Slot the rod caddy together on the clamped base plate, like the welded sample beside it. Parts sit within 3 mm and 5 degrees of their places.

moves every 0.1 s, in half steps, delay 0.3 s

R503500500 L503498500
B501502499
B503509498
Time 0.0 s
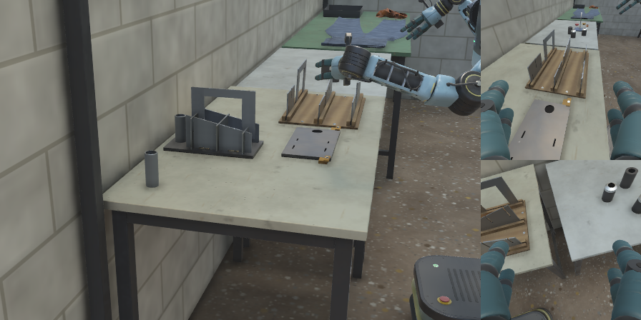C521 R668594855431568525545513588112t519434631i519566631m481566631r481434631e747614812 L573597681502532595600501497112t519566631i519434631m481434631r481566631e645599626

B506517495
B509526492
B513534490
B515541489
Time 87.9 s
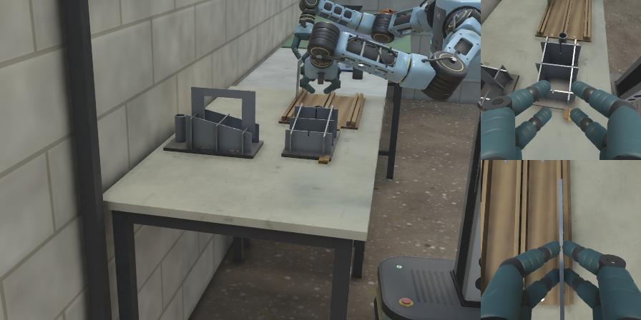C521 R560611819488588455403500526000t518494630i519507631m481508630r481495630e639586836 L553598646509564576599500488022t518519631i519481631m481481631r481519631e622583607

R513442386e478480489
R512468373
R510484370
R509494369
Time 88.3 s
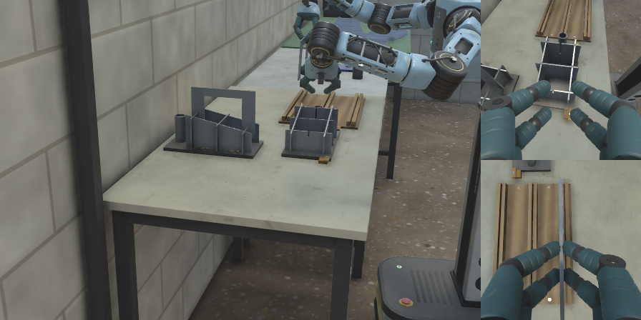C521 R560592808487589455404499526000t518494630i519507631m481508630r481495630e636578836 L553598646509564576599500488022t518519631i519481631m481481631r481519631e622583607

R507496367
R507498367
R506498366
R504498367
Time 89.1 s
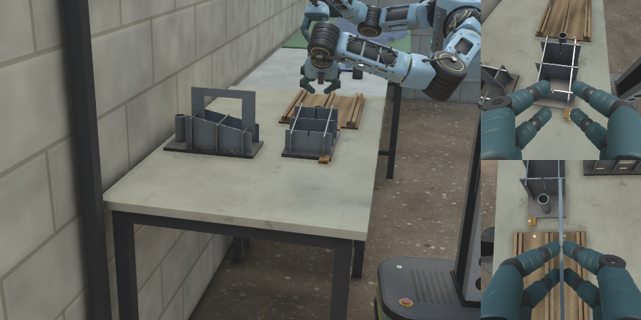C521 R562588761487589456404499526000t518494630i519507631m481508630r481495630e622579823 L553598645509564576599500488022t518519631i519481631m481481631r481519631e622583607

R491496370
R491496370
R489498370
R487496368
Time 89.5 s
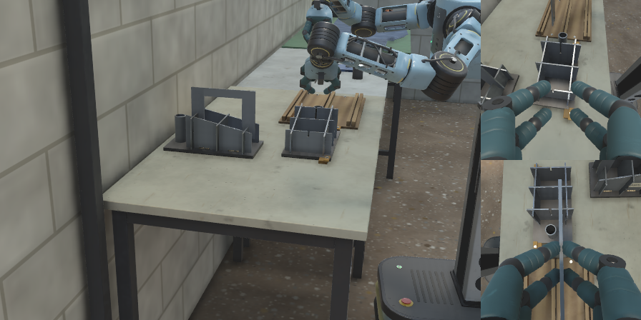C521 R561588737488589456403500526000t518494630i519507630m481508630r481495630e613577810 L553598645509564576599500488022t518519631i519481631m481481631r481519631e622583607

R486498369
R485504372498500504500
R486512379
R489518405
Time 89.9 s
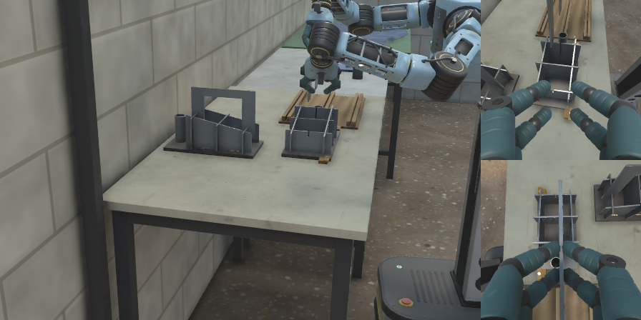C521 R558588713488589456403500526000t518494630i519507630m481508630r481495630e607573791 L553598645509564576599500488022t518519631i519481631m481481631r481519631e622583607

R495522437
R500516469
R502506490498500501500
hold
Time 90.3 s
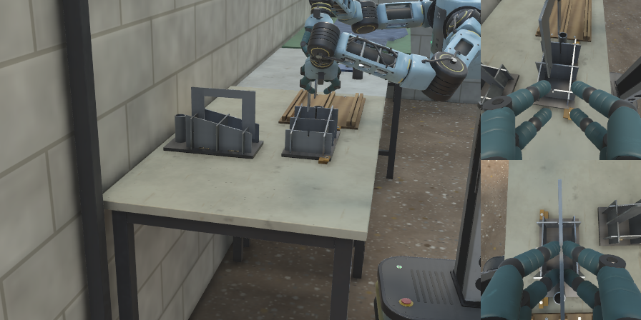C521 R555590691488589456403499526000t518494630i519507630m481508630r481495630e606569772 L553598645509564576599500488022t518519631i519481631m481481631r481519631e622583607

hold
hold
R503508500499500498500
R504520502
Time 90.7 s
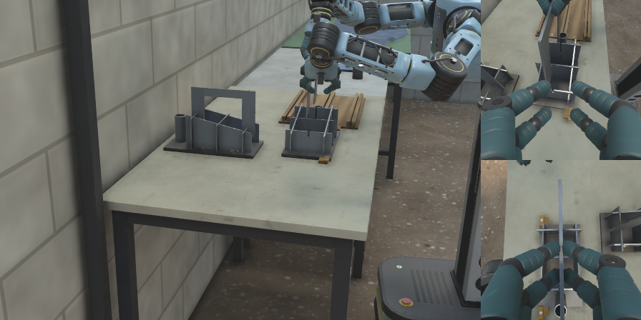C521 R554593687487589455403499526000t518494630i519507630m481508630r481495630e607569768 L553598645509564576599500488022t518519631i519481631m481481631r481519631e622583607

R504530502497502497500
R504530502
R504528502
R506522501
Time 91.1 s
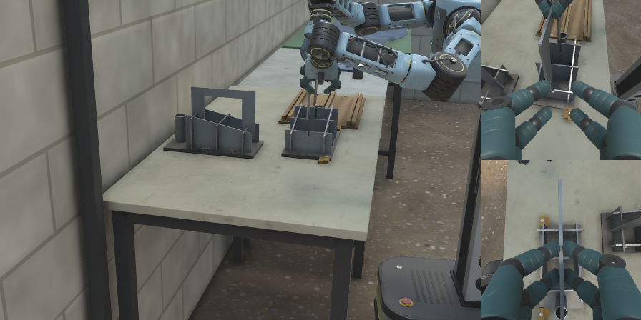C521 R554595686488588455403500526000t518494630i519507630m481508630r481495630e607570768 L553598645509564576599500488022t518519631i519481631m481481631r481519631e622583607

R504516502e501506502
R504512502e500502500
R504508505
R504506505
